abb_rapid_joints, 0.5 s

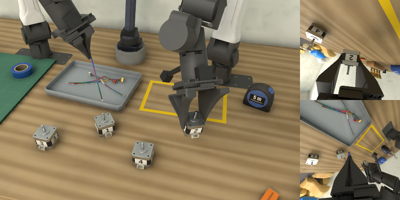R joints 45 2 98 60 72 2, 247 -34 150, 1 45 -89, -73 61 31, 1. L joints 22 -17 136 29 117 45, 343 241 70, 60 25 -76, -48 87 -9, 42. Camera 797 250 509, -75 -17 -64, -22 97 0
T_ROB_R: MoveAbsJ [45.1,2.0,97.9,59.9,71.6,1.8], vmax, fine, tool0;
T_ROB_R: g_MoveTo 0.8;
T_ROB_L: MoveAbsJ [21.8,-17.0,136.1,29.4,117.2,44.6], vmax, fine, tool0;
T_ROB_L: g_MoveTo 41.7;

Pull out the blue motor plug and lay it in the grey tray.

T_ROB_R: MoveAbsJ [63.3,-9.6,116.3,57.2,84.6,-9.5], vmax, fine, tool0;
T_ROB_R: g_MoveTo 0.0;
T_ROB_L: MoveAbsJ [21.8,-7.6,142.4,17.8,127.4,48.6], vmax, fine, tool0;
T_ROB_L: g_MoveTo 31.5;
